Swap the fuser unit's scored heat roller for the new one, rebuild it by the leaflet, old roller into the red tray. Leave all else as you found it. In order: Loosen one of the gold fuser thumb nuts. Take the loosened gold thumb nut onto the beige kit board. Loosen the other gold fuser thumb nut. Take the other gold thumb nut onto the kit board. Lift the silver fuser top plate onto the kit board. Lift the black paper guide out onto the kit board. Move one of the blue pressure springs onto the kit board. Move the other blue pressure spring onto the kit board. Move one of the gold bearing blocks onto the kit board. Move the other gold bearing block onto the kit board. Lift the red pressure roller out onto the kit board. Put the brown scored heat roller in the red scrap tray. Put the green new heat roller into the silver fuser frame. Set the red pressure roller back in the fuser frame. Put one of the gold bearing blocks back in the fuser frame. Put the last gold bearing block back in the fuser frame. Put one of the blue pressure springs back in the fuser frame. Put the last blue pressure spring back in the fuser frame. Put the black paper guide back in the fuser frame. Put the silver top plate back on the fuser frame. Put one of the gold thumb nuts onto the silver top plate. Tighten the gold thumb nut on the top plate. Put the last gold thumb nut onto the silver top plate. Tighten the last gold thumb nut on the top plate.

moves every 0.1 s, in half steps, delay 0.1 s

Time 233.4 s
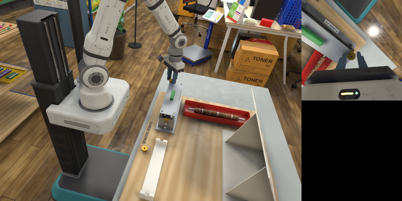C539 R538653482500600500430500571032e479527456

R500498500499382499500
R500500500500384500500
R500500500500384500500
R500500500499384499500
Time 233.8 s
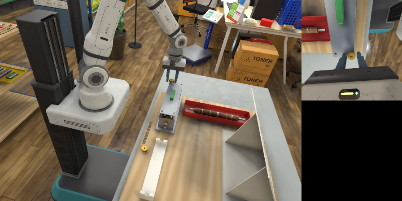C539 R538653482500600500400500505032e479527456

R500500500499382499500
R500500500499382499500
R500500500500384500500
R499500499500384500500
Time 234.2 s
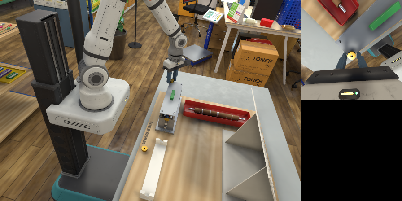C539 R538653482500600500438500421032e479527456

R500500500499408499483
R500498500499452499500
hold
hold
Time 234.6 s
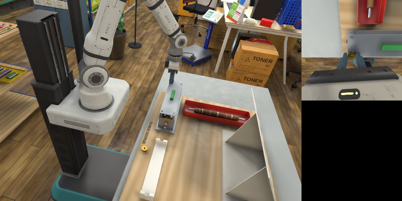C539 R538653482500600500486500401024e479527457

hold
hold
R500500500501526501500
R500500500501570501500
R500500500503604500500
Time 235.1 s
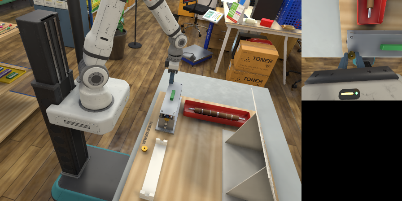C539 R538653482500600500473500404023e479527457

R500500500503616500500
R500500500501618501500
R499500499501616501500
R499500499501616501500
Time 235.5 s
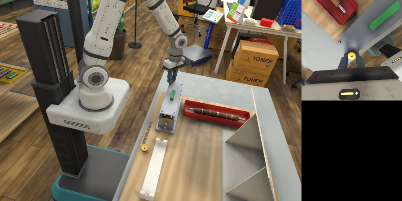C539 R538653482500600500411500455023e479527457

R499500499501618501500
R499500499501618501500
R499500499501616501500
R497500497501616501500
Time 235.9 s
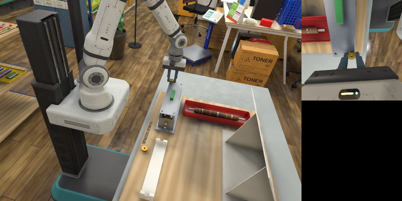C539 R538653482500600500407500537023e479527457

R496500499501618501500
R496500499501618501500
R496500499501616501500
R496500499501616501500
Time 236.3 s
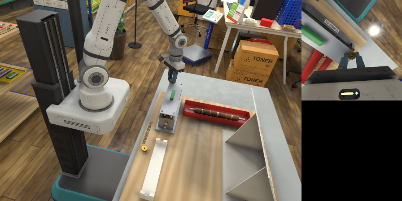C539 R539653482501600500466501594023e479527457

R494500500503618503500
R494500500503618503500
R496500502503616503500
R496500502503616500500
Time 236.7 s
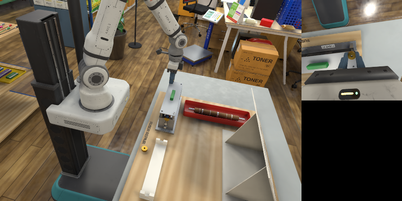C539 R539653481500600499538501592023e479527457

R496500502503616500500
R496500502503616500500
R497500503503618500500
R497500503503618500500
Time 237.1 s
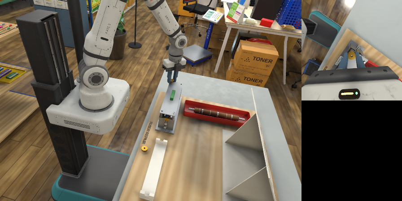C539 R538653481500600499597500523023e479527457

R497500503503616500500
R497500503503616500500
R497500503503618500500
R499500501503592500500
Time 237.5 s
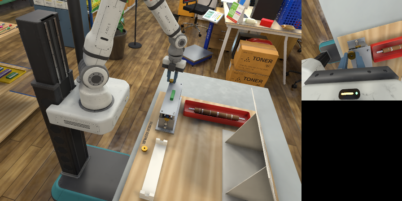C539 R538653481500600499587500451023e479527457

R500500503503546500500
hold
hold
R500500503501500501510
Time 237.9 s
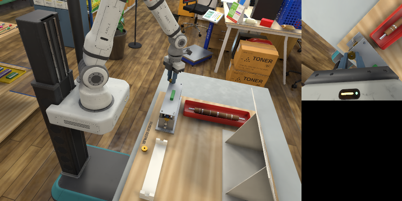C539 R538653481500600500560500420023e479527457

R500500503501500501509
hold
hold
R499498499500492500500
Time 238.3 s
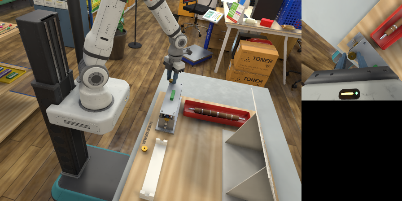C539 R538653482500600500560500420032e479527457

R499498499500454500500
R500500500499410499500
R500500500499388499500
R500500500500384500500
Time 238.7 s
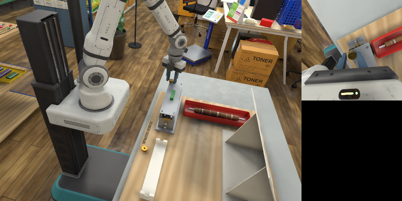C539 R538653482500600500592500461032e479527457

R500500500500382500500
R500500500500382500500
R500500500499384499500
R500498500499384499500
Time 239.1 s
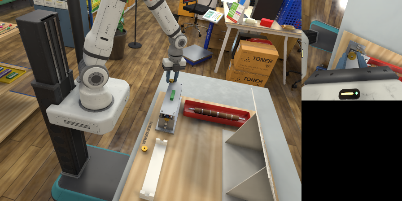C539 R538653482500600500590500543032e479527456

R500498500500382500500
R500500500500382500500
R500500500499384499500
R500500500499384499500
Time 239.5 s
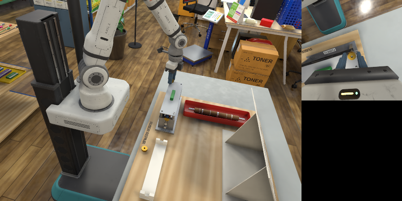C539 R538653482500600500527500596032e479527456

R500500500499384499500
R500500500499384499500
R500500500497382500500
R500500500497382500500
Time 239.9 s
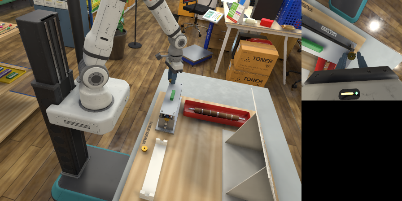C539 R538653482500600500446500584032e479527457

R500500500500384500500
R499500499500384500500
R499498499499384499500
R500498500499382499500
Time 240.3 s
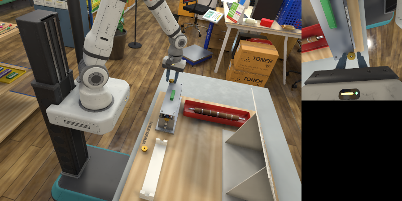C539 R538653482500600500401500515032e479527456

R500500500500382500500
R500500500500384500500
R500500500499384499500
R500500500499382499500
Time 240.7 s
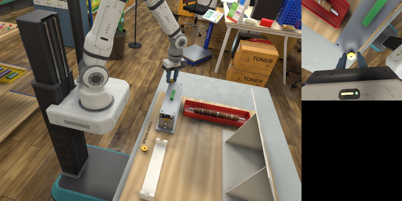C539 R538653482500600500423500436032e479527456

R500500500499382499500
R500500500500392500483
R500500500500430500500
hold
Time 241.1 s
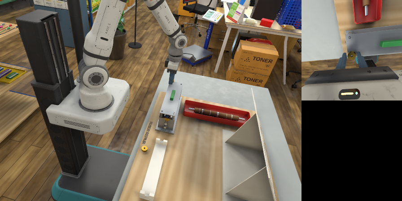C539 R538653482500600500481500402032e479527457

hold
hold
hold
R500498500500508500500
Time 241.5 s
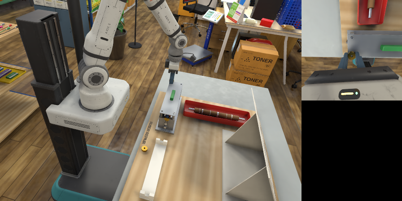C539 R538653482500600500486500401023e479527457

R500498500500546500500
R500498500500590500500
R500498500500612500500
R500498500501616501500
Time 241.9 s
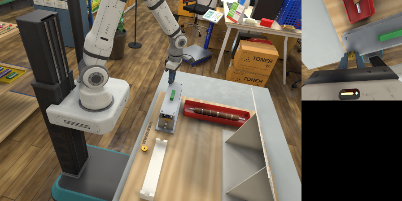C539 R538653482500600500446500416023e479527457

R500498500501616501500
R499498499501618501500
R499498499500618500500
R499498499501618501500
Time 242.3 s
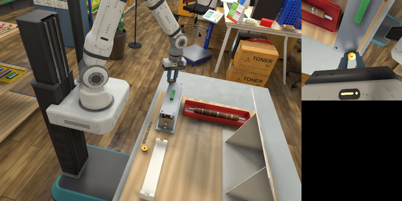C539 R538653482500600500400500495023e479527457

R499498499501616501500
R497500500501616501500
R497498500501616501500
R497498500501618501500
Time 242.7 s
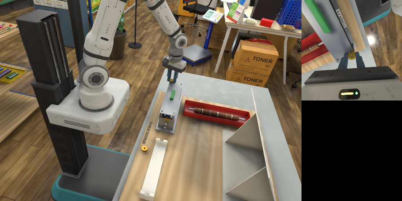C539 R538653482500600500423500563023e479527457

R497498500501618501490
R497498500501618501500
R497500500503616500500
R497500500503616500500
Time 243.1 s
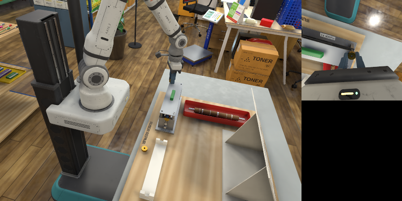C539 R538654482500600499497501600023e479527457

R496498502503618500500
R496498502503618500500
R496498502504616501500
R496500502504616501500
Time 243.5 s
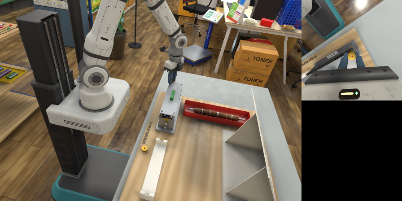C539 R538654481500600499579500561023e479527457

R497500503503618500500
R497500503503618500500
R497500503503616500500
R497500503503616500500
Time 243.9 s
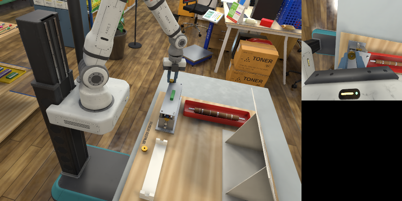C539 R538654481500600499598500481023e479527457

R499500501503618500500
R499500501503610500500
R499498501501570501500
hold
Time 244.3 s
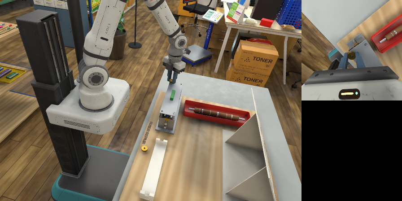C539 R538654481500600500562500421023e479527457

R499498501501504501500
hold
R499498501500500500510
R499498501500500500509
hold
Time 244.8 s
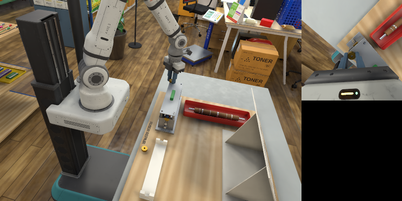C539 R538654482500600499560499420028e479527457

hold
R500500500501492501500
R500500500500452500500
R500500500500410500500
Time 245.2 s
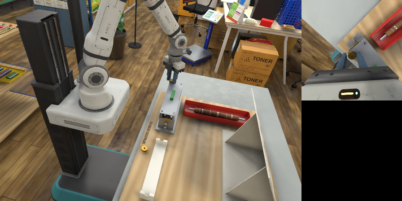C539 R538653482500600500564500423032e479527457

R500500500500386500500
R500500500500382500500
R500500500499382499500
R500500500499382499500
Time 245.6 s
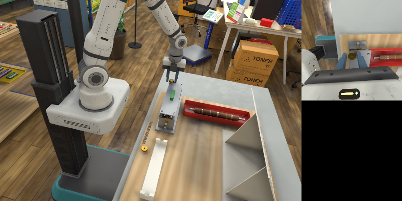C539 R538653482500600500600500504032e479527457

R500500500499382499500
R500500500500382500500
R500500500500382500500
R500500500500382500500
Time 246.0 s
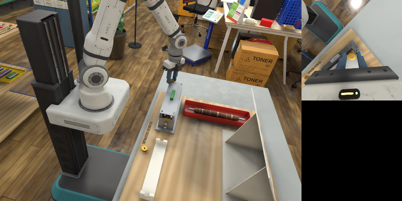C539 R538654482500600500563500578032e479527457

R500500500499382499500
R500498500499382499500
R499498499499380499500
R500500500499380499500
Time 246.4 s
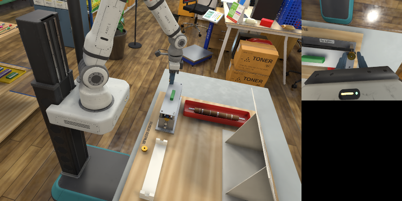C539 R538653482500600500482500598032e479527456

R500500500499382499500
R500500500499382501500
R500500500499382501500
R500500500499382499500
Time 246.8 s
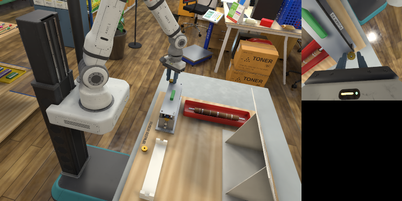C539 R538653482500600500420500559032e479527457

R500500500499382499500
R499498499499382499500
R500500500500382500500
R500500500500390500483
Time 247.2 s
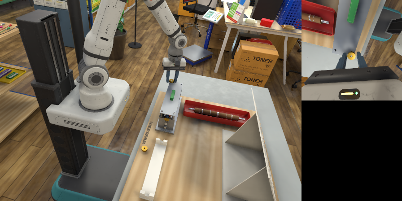C539 R538653482500600500405500468032e479527457

R500500500500428500500
hold
hold
R499500499500508500500
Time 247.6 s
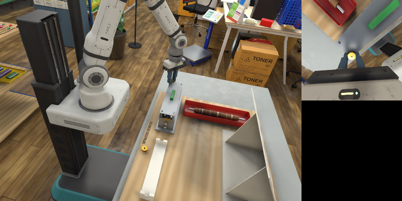C539 R538654482500600500420500440023e479527457

R499500499500544500500
R499500499500586500500
R499500499500608500500
R499500499501612501500
